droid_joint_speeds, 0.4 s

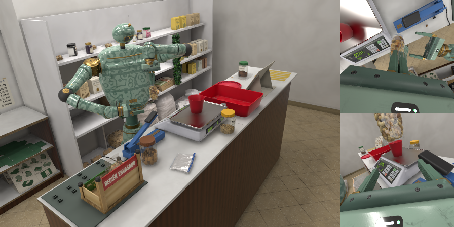R joints 69 46 -103 107 17 30 28, 388 -9 206, 10 99 -4, 99 -10 1, 100. L joints 108 29 -83 109 142 -119 114, 393 85 370, 14 -2 -99, -14 -99 0, 2. Torso joints 532. Base. Camera 1951 -399 942, -84 32 -44, 38 92 -5

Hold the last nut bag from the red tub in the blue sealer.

[0.00, 0.00, 0.00, 0.01, 0.01, -0.01, 0.00, 0.09, 0.00, 0.01, 0.00, 0.01, 0.00, 0.00, 0.00, 1.00, 0.000, 0.110, -0.203, 0.004]
